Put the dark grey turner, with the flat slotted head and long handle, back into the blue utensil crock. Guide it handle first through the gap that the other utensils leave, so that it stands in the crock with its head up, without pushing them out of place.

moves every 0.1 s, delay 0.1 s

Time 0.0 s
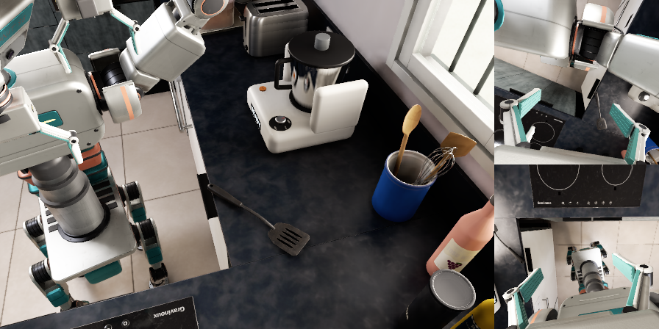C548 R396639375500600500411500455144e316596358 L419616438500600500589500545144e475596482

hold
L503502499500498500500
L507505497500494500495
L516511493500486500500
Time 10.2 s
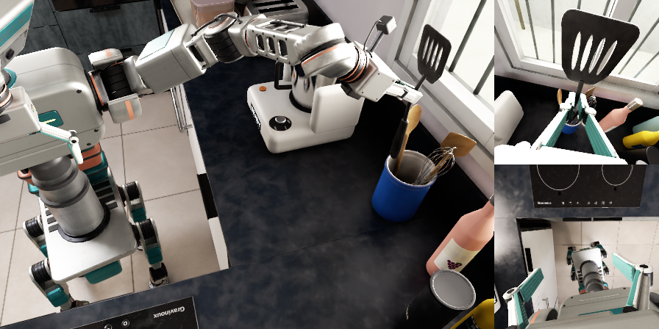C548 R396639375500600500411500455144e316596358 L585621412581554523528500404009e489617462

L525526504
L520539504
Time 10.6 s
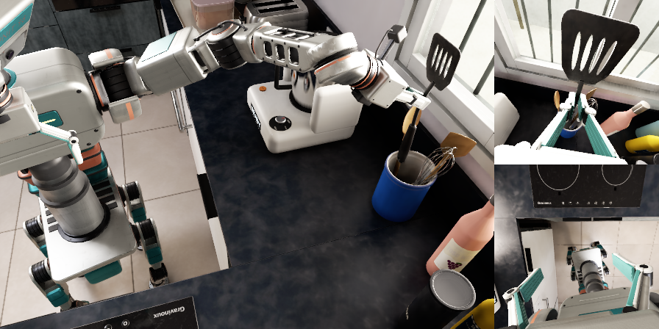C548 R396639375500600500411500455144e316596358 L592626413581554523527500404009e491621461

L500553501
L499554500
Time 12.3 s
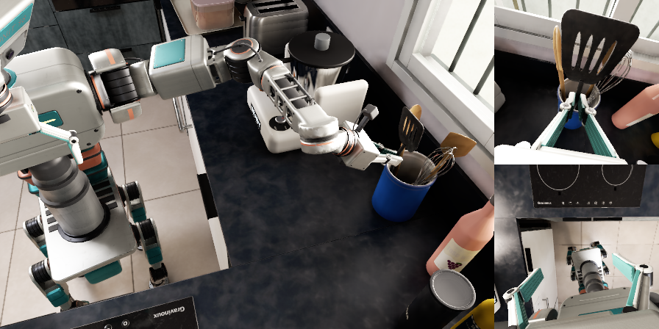C548 R396639375500600500411500455144e316596358 L591672413581554523527500404009e499640473

hold
hold
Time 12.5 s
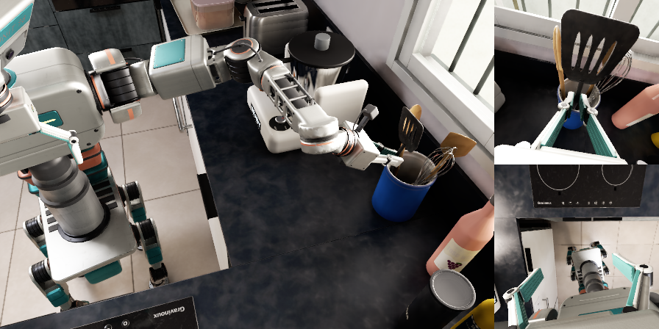C548 R396639375500600500411500455144e316596358 L591672413581554523527500404025e499640473

hold
hold
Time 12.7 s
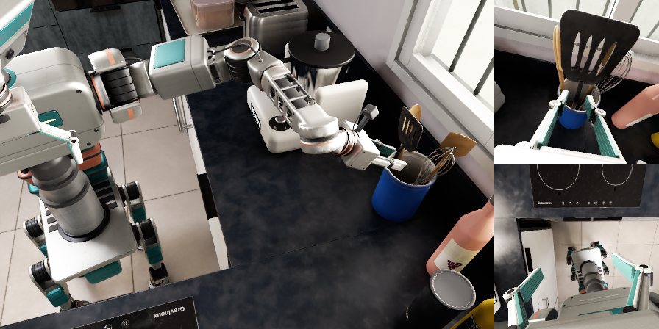C548 R396639375500600500411500455144e316596358 L591672413581554523527500404040e499640473

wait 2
L493498498
L486496496500500501500
L473491493499500503500e497487503
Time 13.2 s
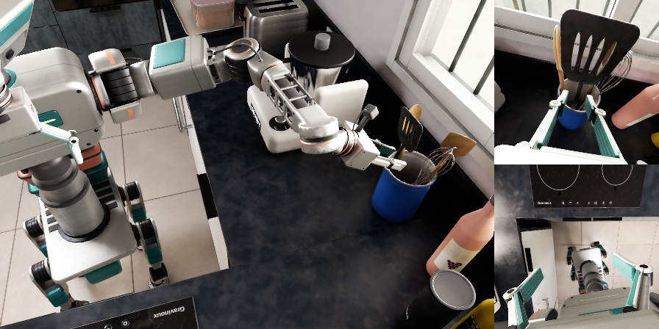C548 R396639375500600500411500455144e316596358 L591672413581554523527500404040e499640474

L463486490499500506516e495483504
L457480488498500508500e494479501
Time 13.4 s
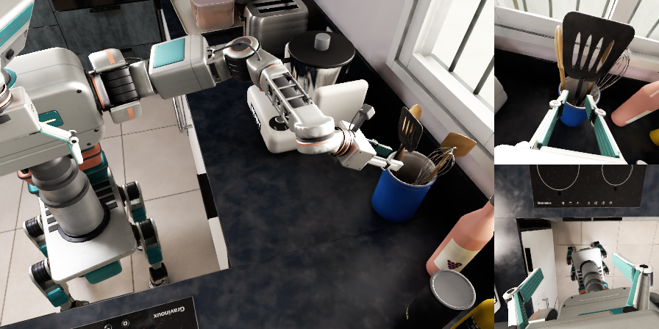C548 R396639375500600500411500455144e316596358 L587671412581554522527500404040e499638474

L455477487498500508536
L457474487498500509500
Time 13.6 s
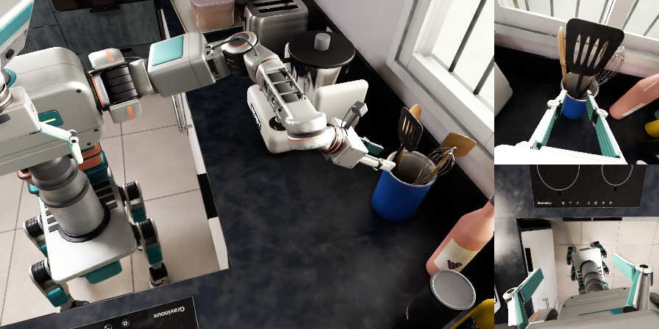C548 R396639375500600500411500455144e316596358 L580668411579557522526500404055e498635475

L460474488498500508504
L468477491
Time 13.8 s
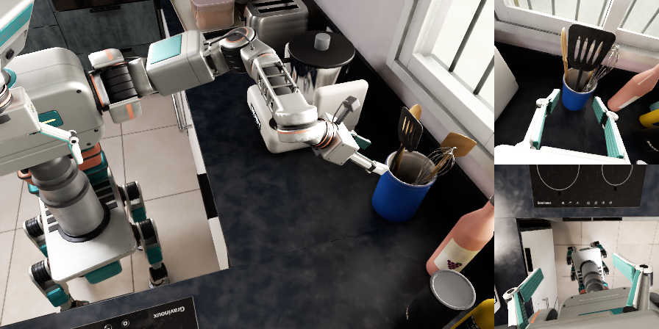C548 R396639375500600500411500455144e316596358 L573665409576561521526500403076e497632475

L477483494499499504500
L488490497
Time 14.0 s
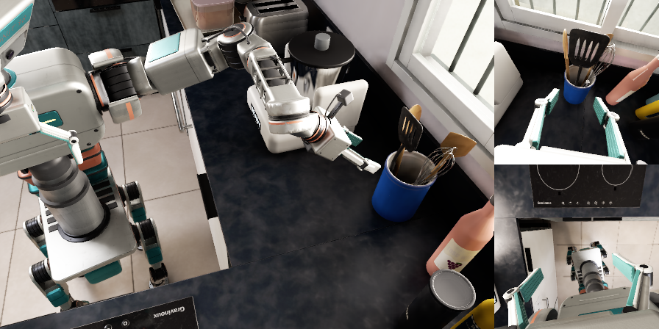C548 R396639375500600500411500455144e316596358 L567660407574564520526500403080e496628474

hold
L499499500500500501500
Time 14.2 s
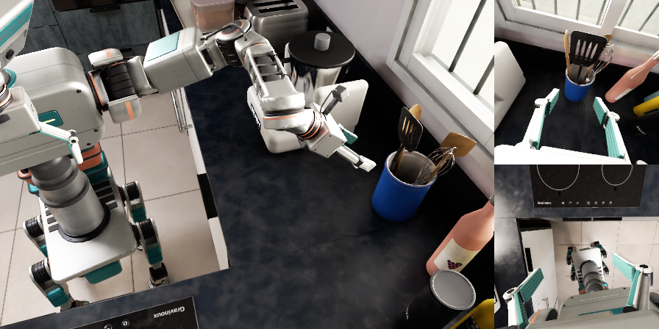C548 R396639375500600500411500455144e316596358 L564658406573565520526500404079e495627474

hold
L500500500
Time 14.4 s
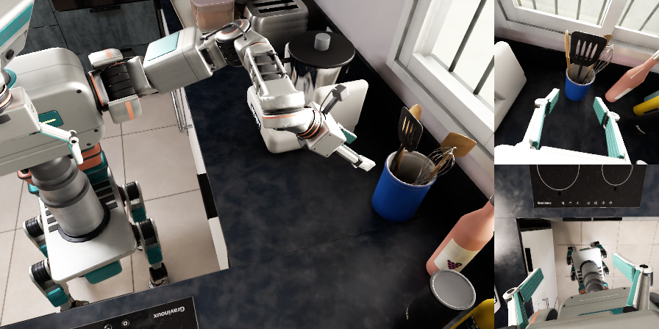C548 R396639375500600500411500455144e316596358 L564658406573566520527500404079e495626473

hold
hold
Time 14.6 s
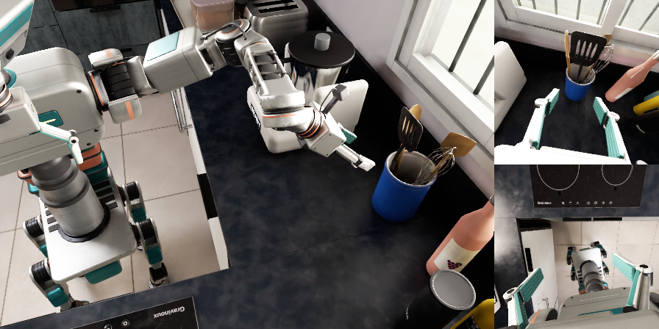C548 R396639375500600500411500455144e316596358 L564658406572566520526500404079e495626474

hold
hold
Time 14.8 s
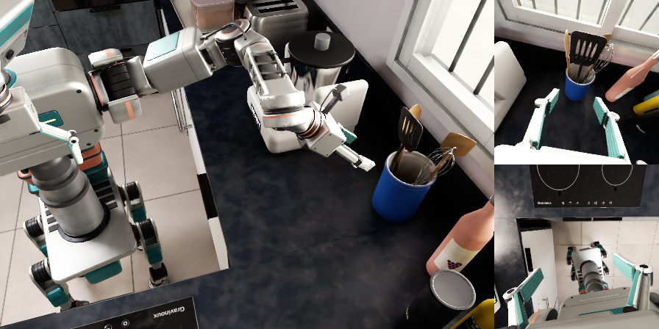C548 R396639375500600500411500455144e316596358 L564658406572566520526500404080e495626474

hold
hold
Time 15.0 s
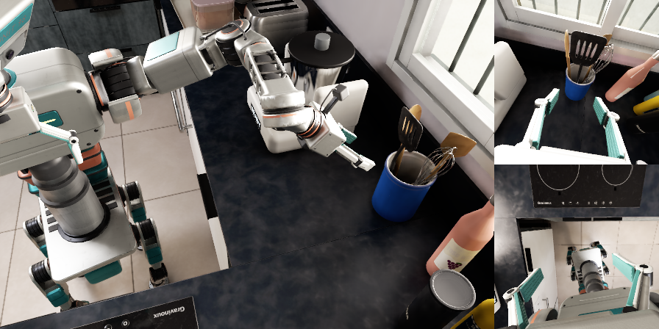C548 R396639375500600500411500455144e316596358 L564658406572566520526500404080e495626474

hold
hold
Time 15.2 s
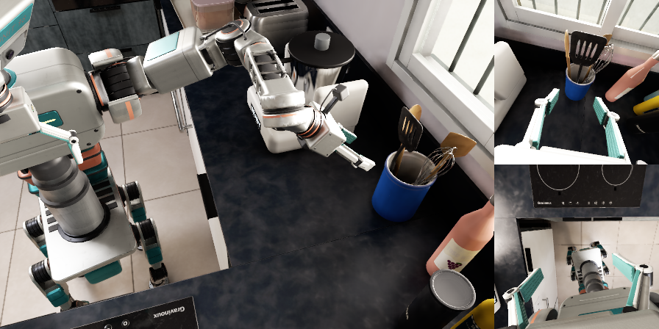C548 R396639375500600500411500455144e316596358 L564658406572566520526500404080e495626474

done
